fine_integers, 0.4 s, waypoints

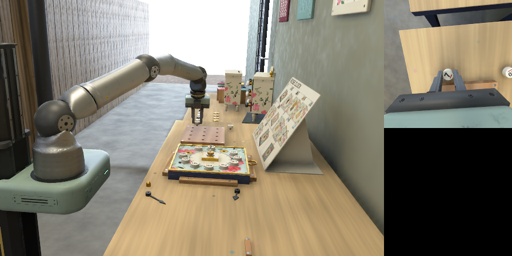R 407 648 32, 0 14 -99, 100 1 0, 25. Base. Camera 519 -937 453, -8 96 -28, 100 9 3
40661,64818,3206,-21330,-21640,-1479,2516,0,0,0

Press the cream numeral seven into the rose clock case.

40741,57580,6090,-25782,-16591,-900,12,-1,29,-2
